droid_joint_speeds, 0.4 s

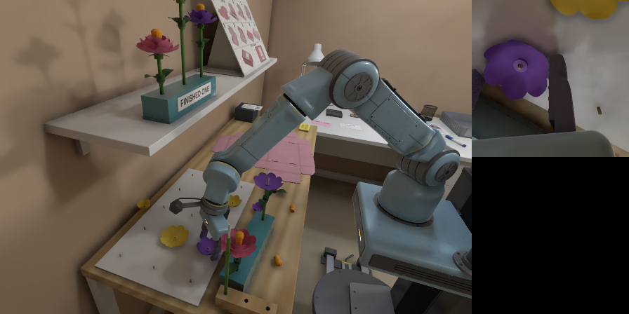R joints -34 51 -7 89 13 31 139, 593 327 24, 18 19 -97, 71 -70 -1, 64. Torso joints 481. Base. Camera 390 753 535, 25 -83 -50, -95 -32 6

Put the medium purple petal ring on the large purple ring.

[0.00, 0.00, 0.00, 0.00, 0.00, 0.00, 0.00, 0.24, 0.000, 0.000, 0.000, 0.000]
